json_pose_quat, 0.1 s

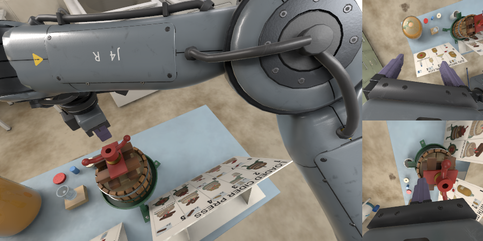R 530 32 327, 0 0 -100, -99 -16 0, 0. L 434 443 563, 18 -11 -98, -48 -88 1, 94. Base. Head -29 53. Camera 225 -35 704, 53 -29 -80, -48 -88 0
{"right": {"position": [0.530, 0.032, 0.327], "rotation": [0.002, 0.762, -0.648, 0.001], "gripper": 0.000}, "left": {"position": [0.434, 0.443, 0.563], "rotation": [0.033, 0.964, -0.243, 0.103], "gripper": 0.094}, "base": [0.000, 0.000, 0.000], "head": [-0.499, 0.925]}

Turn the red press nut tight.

{"right": {"position": [0.507, 0.002, 0.327], "rotation": [0.000, 0.762, -0.647, 0.001], "gripper": 0.001}, "left": {"position": [0.434, 0.442, 0.563]}, "head": [-0.497, 0.925]}
